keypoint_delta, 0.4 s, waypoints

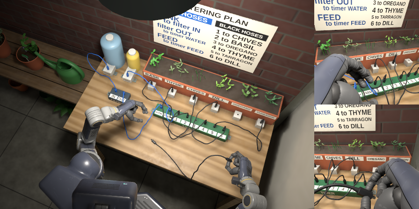R 295 1262 316, -49 74 46, 54 -16 83, 1, tips 17 35 106, 19 56 108, 6 45 63, -10 43 56, -22 42 51. L -88 1228 516, 65 73 -20, -38 10 -92, 28, tips 15 -25 124, 24 -68 125, 6 -68 125, -9 -40 66, -21 -39 59. Base. Camera 2372, -1 91 42, 100 2 0

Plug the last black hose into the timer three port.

R511556509485488498482495489t501507497i501494497m500499500r500500500l501500500 L589507471502480469513484474t500501500m500500500r500501499l500500500 B500500500
